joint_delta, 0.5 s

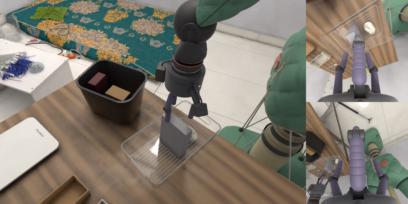R joints -23 35 14 76 -21 64 34, 563 11 300, 0 0 -100, 0 -100 0, 102. L joints 30 13 20 103 -29 37 -30, 417 424 170, 0 0 -100, -38 -93 0, 58. Torso joints 170. Camera 331 789 600, 27 -62 -74, -90 -43 4

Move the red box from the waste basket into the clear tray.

L409617432325553645479500
